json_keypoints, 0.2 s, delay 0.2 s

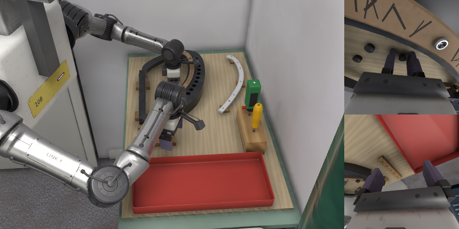R 440 88 167, 0 0 -100, 0 -100 0, 94. L 302 503 24, 0 0 -100, 38 -93 0, 30. Base. Camera 738 -718 1084, -25 68 -69, 95 33 -2
{"right": {"points": [439.8, 88.4, 286.8, 439.9, 145.4, 166.8, 439.8, 31.4, 166.8]}, "left": {"points": [302.4, 503.3, 144.1, 311.5, 480.4, 24.0, 292.9, 526.3, 24.1]}, "base": [0.0, 0.0, 0.000]}

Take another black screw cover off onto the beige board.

{"right": {"points": [440.1, 87.9, 287.1, 440.2, 144.9, 167.1, 440.1, 30.9, 167.1]}, "left": {"points": [302.3, 501.1, 155.0, 311.6, 478.0, 35.0, 292.9, 524.3, 35.1]}, "base": [0.0, 0.1, 0.000]}
